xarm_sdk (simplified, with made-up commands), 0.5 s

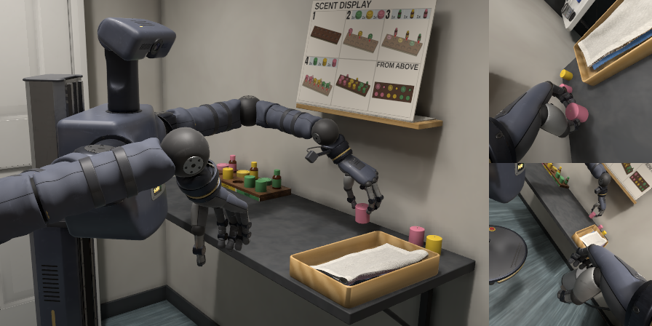R 304 -323 973, 0 0 -100, 39 92 0, 62, tips 15 9 125, 21 85 125, 4 85 126, -13 86 122, -27 88 109. L 625 220 889, 14 20 -97, -82 57 -1, 31, tips 15 -25 124, 24 -72 125, 7 -71 125, -10 -42 56, -22 -42 51. Base. Camera 436 -1190 1342, -9 97 -24, 100 9 1
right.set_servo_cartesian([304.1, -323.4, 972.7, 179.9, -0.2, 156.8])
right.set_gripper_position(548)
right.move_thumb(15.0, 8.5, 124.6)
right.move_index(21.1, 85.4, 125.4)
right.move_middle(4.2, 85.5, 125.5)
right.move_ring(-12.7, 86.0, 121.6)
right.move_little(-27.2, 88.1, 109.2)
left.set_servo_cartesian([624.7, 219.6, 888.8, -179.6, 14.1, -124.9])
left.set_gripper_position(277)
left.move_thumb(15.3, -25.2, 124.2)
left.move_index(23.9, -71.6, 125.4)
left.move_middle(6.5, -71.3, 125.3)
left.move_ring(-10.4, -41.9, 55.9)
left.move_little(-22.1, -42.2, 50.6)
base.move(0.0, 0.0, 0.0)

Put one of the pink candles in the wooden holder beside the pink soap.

right.set_servo_cartesian([304.0, -323.5, 972.8, 179.9, -0.1, 156.9])
right.set_gripper_position(551)
right.move_thumb(15.1, 8.8, 124.6)
right.move_index(21.1, 85.6, 125.4)
right.move_middle(4.2, 85.6, 125.6)
right.move_ring(-12.6, 86.2, 121.7)
right.move_little(-27.1, 88.0, 109.2)
left.set_servo_cartesian([561.7, 274.3, 897.7, -179.7, 14.0, -120.4])
left.set_gripper_position(144)
left.move_thumb(16.3, -37.9, 121.1)
left.move_index(23.0, -65.0, 124.0)
left.move_middle(6.4, -66.1, 123.7)
left.move_ring(-10.6, -42.1, 55.9)
left.move_little(-21.7, -42.2, 50.4)
